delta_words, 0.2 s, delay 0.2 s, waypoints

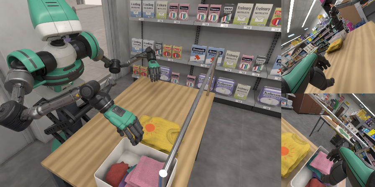R -47 467 434, 11 99 -5, 91 -12 -39, 53, tips 15 13 124, 21 81 126, 4 81 126, -13 82 122, -28 84 110. L 71 549 1014, 4 91 -41, -12 41 90, 38, tips 15 -21 125, 21 -73 126, 4 -73 126, -12 -74 122, -28 -76 109. Base. Camera 666, -1 55 84, 100 2 0

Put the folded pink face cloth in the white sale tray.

R left 40 away 20 tipaway 0 open 9t500496500i500504500m500504500r500504500l500503500 L right 0 open 13t500506500i500495500m500495500r500495500l500495500 B500499500
